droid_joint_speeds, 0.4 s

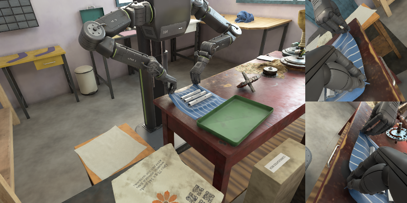R joints 78 74 -126 133 57 -23 -9, 286 -179 798, 0 1 -100, 25 97 1, 0, tips 12 35 105, 18 40 105, 4 42 107, -10 38 102, -23 40 92. L joints 43 40 -84 125 48 -53 -1, 298 1 797, -1 0 -100, -10 100 0, 0, tips 11 -34 106, 18 -43 106, 3 -42 106, -11 -38 103, -24 -40 92. Torso joints 716. Base. Camera 1007 -778 1305, -71 48 -52, 59 80 -7

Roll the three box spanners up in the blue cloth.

[0.04, -0.02, -0.04, -0.02, 0.60, -0.10, -0.37, 1.00, 0.000, 0.000, 0.000, 0.000, 0.000, 0.000, 0.000, 0.000, 0.000, 0.000, 0.000, 0.000, 0.000, 0.000, 0.000, 0.00, 0.00, 0.00, -0.01, 0.27, -0.04, 0.03, 1.00, 0.000, 0.000, 0.000, 0.000, 0.000, 0.000, 0.000, 0.000, 0.000, 0.000, 0.000, 0.000, 0.000, 0.000, 0.000, -0.002, 0.000, 0.000, 0.000]
